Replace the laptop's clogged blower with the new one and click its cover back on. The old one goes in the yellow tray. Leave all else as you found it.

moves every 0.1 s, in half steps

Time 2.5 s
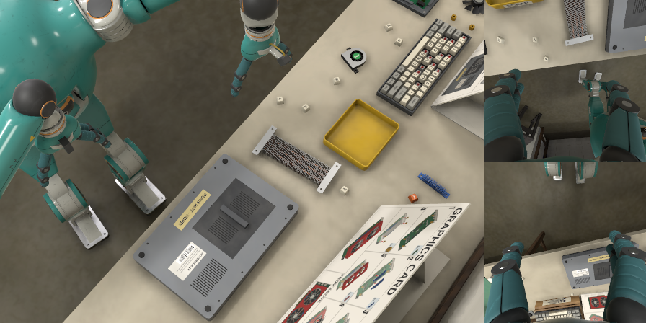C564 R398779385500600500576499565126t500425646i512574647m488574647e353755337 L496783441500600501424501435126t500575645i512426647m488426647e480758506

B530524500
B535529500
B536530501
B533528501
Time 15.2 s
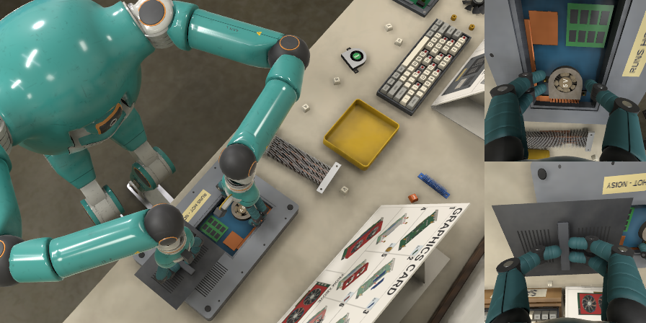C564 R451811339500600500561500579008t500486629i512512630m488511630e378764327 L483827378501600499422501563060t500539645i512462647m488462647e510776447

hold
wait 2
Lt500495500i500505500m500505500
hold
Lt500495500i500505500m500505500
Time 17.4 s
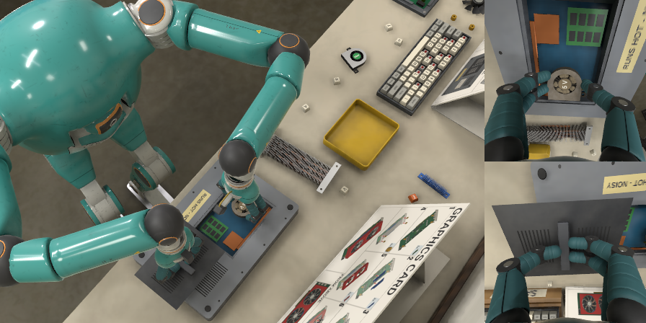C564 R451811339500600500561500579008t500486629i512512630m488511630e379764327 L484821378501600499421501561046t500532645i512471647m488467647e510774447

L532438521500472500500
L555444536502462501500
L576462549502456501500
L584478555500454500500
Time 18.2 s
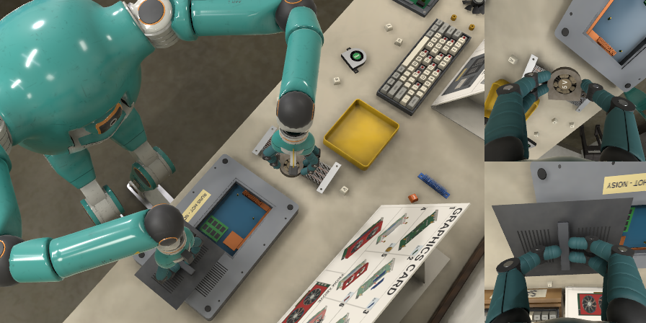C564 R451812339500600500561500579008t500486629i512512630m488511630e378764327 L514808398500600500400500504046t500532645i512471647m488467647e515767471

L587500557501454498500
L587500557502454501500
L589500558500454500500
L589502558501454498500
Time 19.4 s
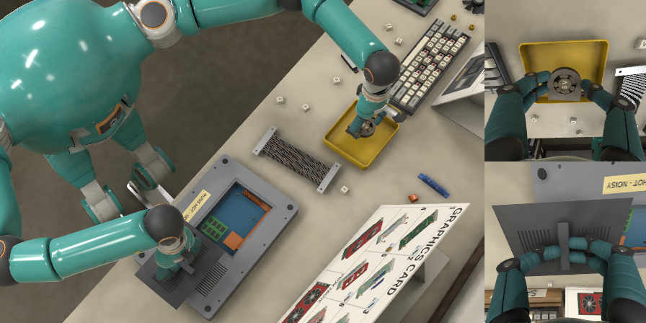C564 R451811339500600500561500579008t500486629i512512630m488511630e379764327 L557818426501600501430501429046t500532645i512471647m488467647e515768487

hold
hold
hold
hold
L500512500
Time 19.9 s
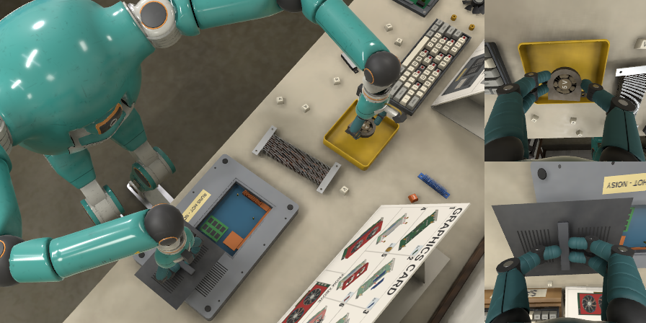C564 R451811339500600500561500579008t500486629i512512630m488511630e379764327 L557818426501600501430501429046t500532645i512471647m488467647e515768487

L500524500
L500532500
L500534500
L500532500
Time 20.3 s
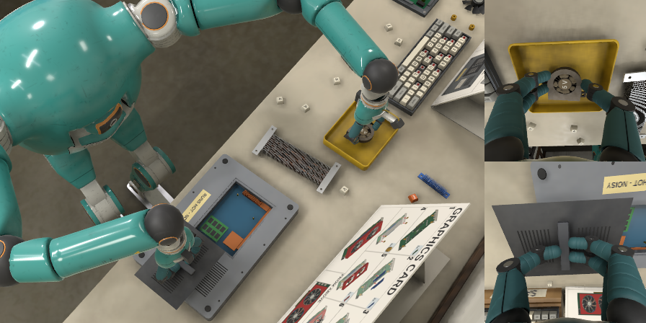C564 R451811339500600500561500579008t500486629i512512630m488511630e379764327 L557825426500600501430501429046t500532645i512471647m488467647e515770487

L500528500
L500524500
L500518500
L500510500
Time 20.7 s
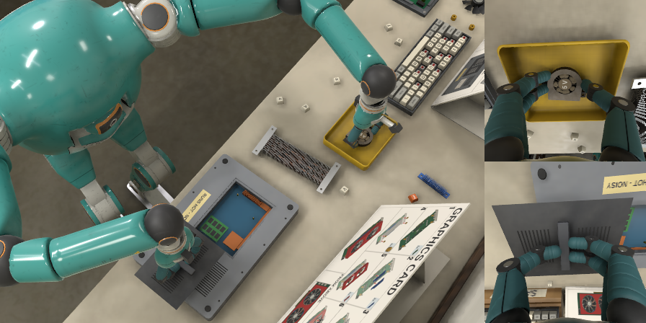C564 R451811339500600500561500579008t500486629i512512630m488511630e379764327 L557829426501600501430501429046t500532645i512471647m488467647e515772488

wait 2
L500502500t500490498i500508498m500509498
L498500499t500499500i500501500m500501500
L498498499t500501500i500499500m500498500
L500496500t500502500i500497500m500497500
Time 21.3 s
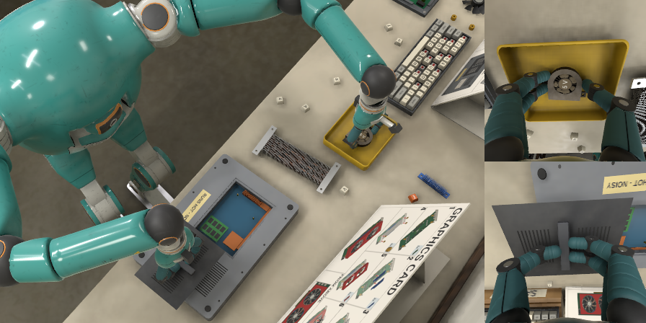C564 R451811339500600500561500579008t500486629i512512630m488511630e379764327 L557829426501600501430501429050t500534645i512469647m488466647e515772487

L500478500t500503500i500496500m500496500
Rt500518489 L500456503500496500500t500506500i500491500m500494500
L500438513500482500500i500493500m500496500e495474506
L500432527500466500500m500498500e493466517
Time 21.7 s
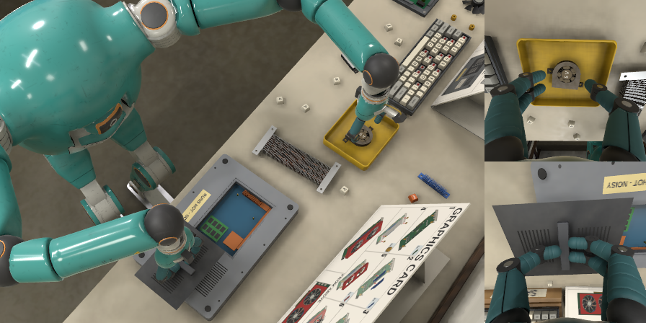C564 R451811339500600500562500579008t500486629i512511630m488511630e378764327 L557818428501600501437501422061t500540645i512462647m488461647e514769488

L501438553500456500500t500501500e489474539
R500500500 L501452573500452500500e484478555
L501468586500450500500
L502480591499450502500
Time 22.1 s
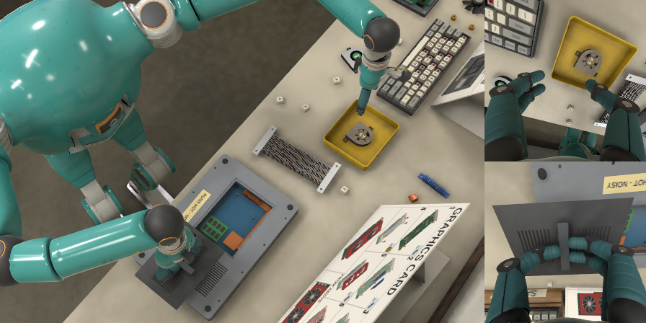C564 R451811339500600500561500579008t500486629i512511630m488511630e379764327 L557809444501600501469501405062t500540645i512461647m488461647e511763499

L503490594499450502500
L503496594502450501500
L501502593502450501500
L501504593500452500500
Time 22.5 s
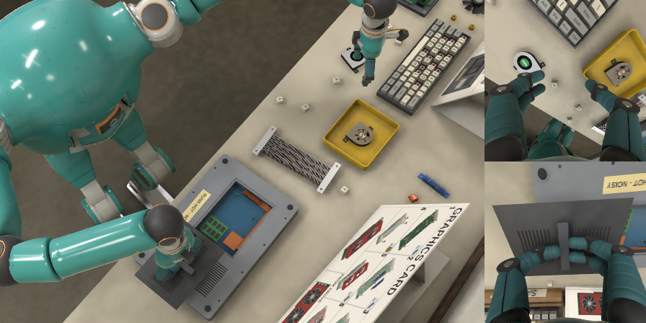C564 R451811339500600500561500579008t500486629i512511630m488511630e378764327 L558809465500600501507501400062t500540645i512461647m488461647e504759513

L501510593500452500500
L502516591500452500500
L502526578500456500500
L502536558500462500500
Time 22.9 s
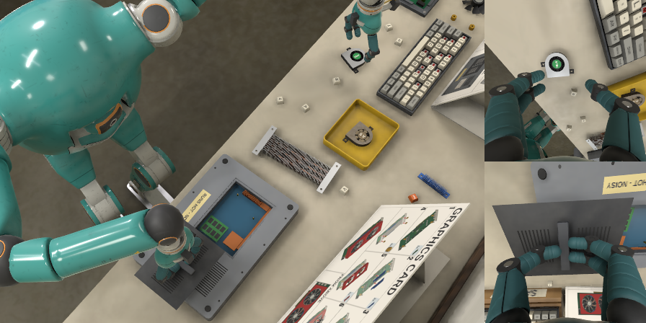C564 R451811339500600500561500579008t500486629i512511630m488511630e378764327 L558813483500600501540501408062t500540645i512461647m488461647e496755523

L501542533500472500500
L500540513500482500500
L500524503500492500500
hold
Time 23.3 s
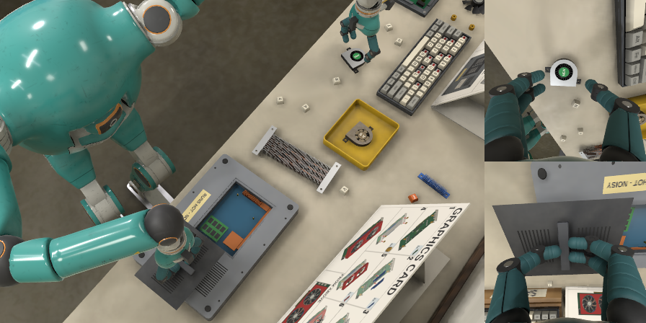C564 R451811339500600500561500579008t500486629i512511630m488511630e378764327 L558820486500600501551501414062t500540645i512461647m488461647e495754525

L500500500500500500500
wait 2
L502512504
L502526507500502500500
L501536506
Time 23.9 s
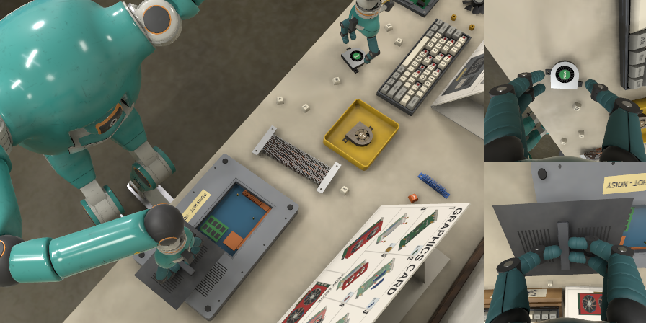C564 R451811339500600500561500579008t500486629i512511630m488511630e379764327 L558823487500600501550501413062t500540645i512461647m488461647e495754525

L500536503
L502530501
L502524501
L500514500
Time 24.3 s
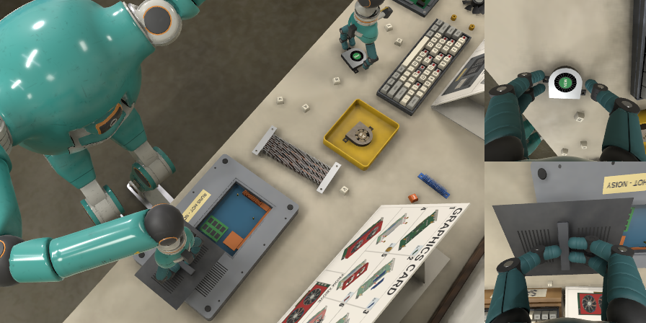C564 R451811339500600500561500579008t500486629i512511630m488511630e379764327 L558829487500600501550501413062t500540645i512461647m488461647e496755524

hold
hold
Lt500496500i500504500m500504500
Lt500495500i500505500m500505500
Lt500495500i500505500m500505500
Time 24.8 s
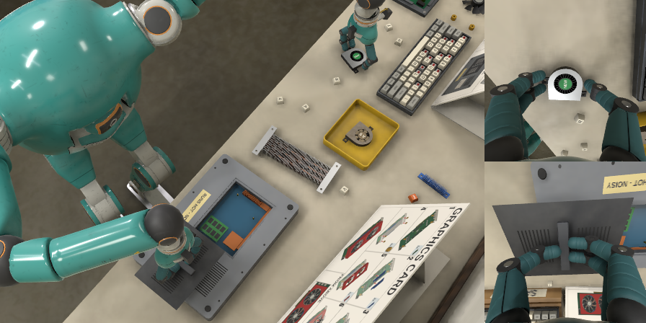C564 R451811339500600500561500579008t500486629i512511630m488511630e379764327 L558830487500600501550501413057t500537645i512463647m488463647e496755524

Lt500495500i500505500m500505500
Lt500495500i500505500m500505500
Lt500499500i500505500m500505500
Lt500501500i500505500m500500499
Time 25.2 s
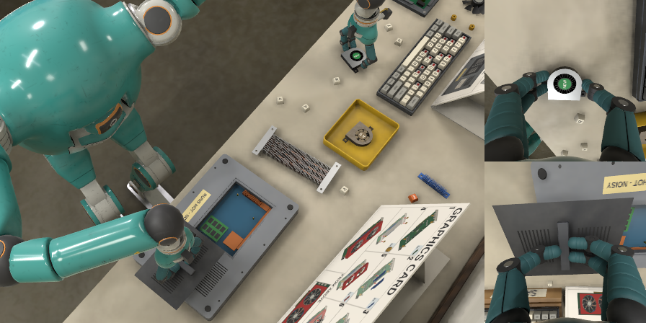C564 R451811339500600500561500579008t500486629i512511630m488511630e379764327 L558830487500600501550501413050t500534646i512469647m488466647e496755524

Lt500499500i500501500m500501500
Lt500490498i500504499m500505499
Lt500482496i500509498m500512498
Lt500478494i500515496m500516497
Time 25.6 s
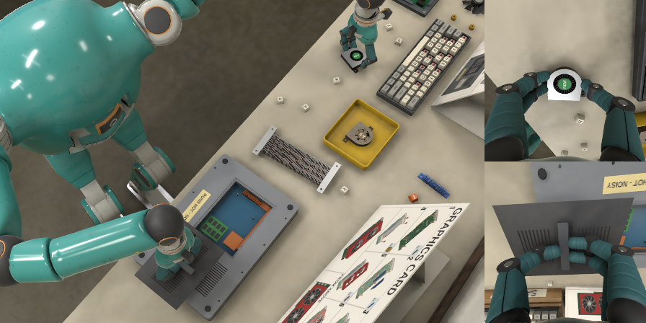C564 R451811339500600500561500579008t500486629i512511630m488511630e379764327 L558830487500600501550501413047t500532645i512470647m488466647e496755524

Lm500517496
Li500516496m500518496
hold
hold
L500482500
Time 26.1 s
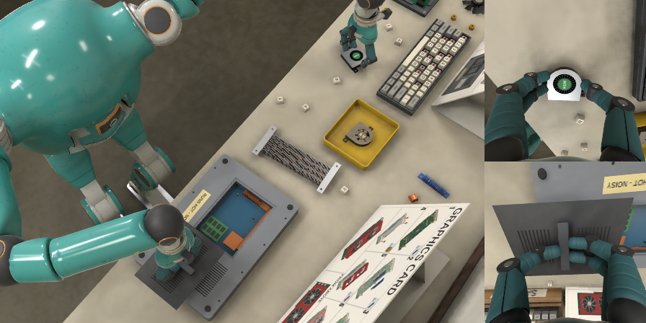C564 R451811339500600500561500579008t500486629i512511630m488511630e379764327 L558830487500600501550501413046t500532645i512470647m488467646e496755524

L498464499502504501500
L493448490500518500500
L485440477500534500500e495500506
L471444459500544500500e498504506
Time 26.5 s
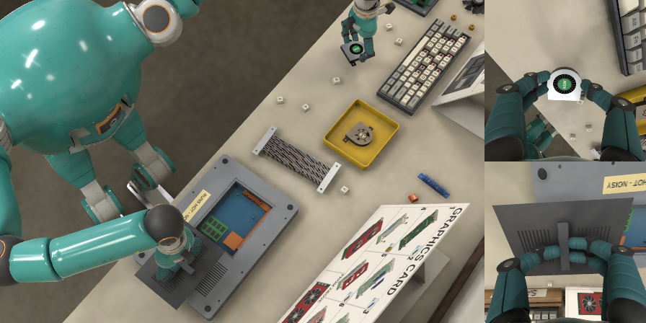C564 R451811339500600500561500579008t500486629i512511630m488511630e379764327 L556818483500600501534501406046t500532645i512470647m488467646e494754525

L460456440500550500500
L452470430502552501500
L449482428502552501500
L449492425499552502500
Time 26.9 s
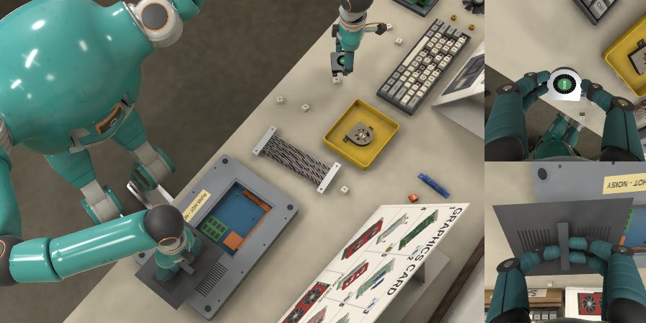C564 R451811339500600500561500579008t500486629i512511630m488511630e379764327 L545812468500600502495502400046t500532645i512470647m488467646e496755524

L449496425499552502500
L447498424500552500500
L447500424500552500500
L449500425499552502500
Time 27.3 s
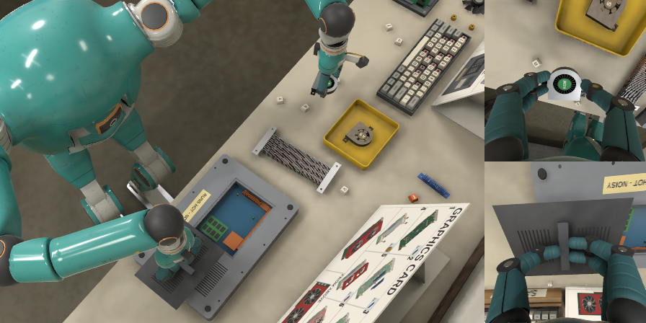C564 R451811339500600500561500579008t500486629i512511630m488511630e379764327 L534812451501600501457502410046t500532645i512470647m488467646e500756519

L449500425499552502500
L449500425500552500500
L449500425500552500500
L447500424499552502500
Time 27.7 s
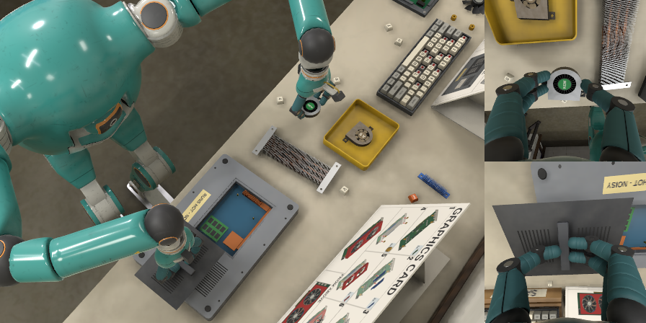C564 R451811339500600500561500579008t500486629i512511630m488511630e379764327 L523812435501600501425501434046t500532645i512470647m488467646e507760509

L447500424499550502500
L449500425500550500500e525512432
L449500425500552500500e521506431
L449500425499552502500e519512424
